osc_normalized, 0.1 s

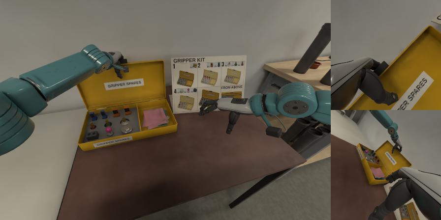R 443 -281 152, 21 16 -96, 76 60 26, 96, tips 15 -12 123, 21 105 125, 4 106 125. L 807 41 233, 49 -10 -86, -85 18 -50, 60, tips 15 -9 124, 21 -84 126, 4 -84 125. Base. Head -14 41. Camera 171 -21 496, 73 -19 -66, -25 -97 0

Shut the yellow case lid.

[0.000, 0.000, 0.000, 0.000, 0.000, 0.000, -1.00, 0.000, 0.000, 0.000, 0.000, 0.000, 0.000, 0.000, 0.000, 0.000, -0.032, 0.002, 0.013, 0.000, 0.000, 0.000, -0.03, 0.000, 0.000, 0.000, 0.000, 0.000, 0.000, 0.000, 0.000, 0.000, 0.000, 0.000, 0.000, 0.000, 0.000]
